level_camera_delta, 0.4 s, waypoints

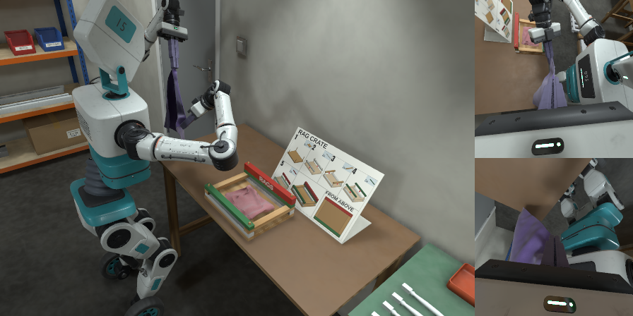R -196 670 1236, -60 75 29, -45 -1 -89, 2. L -246 464 1381, 10 82 -56, -71 -33 -62, 2. Base. Camera 941, 2 56 83, 100 -4 0

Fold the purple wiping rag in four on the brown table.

R520457479492518480498 L478511515513503486501 B500500500
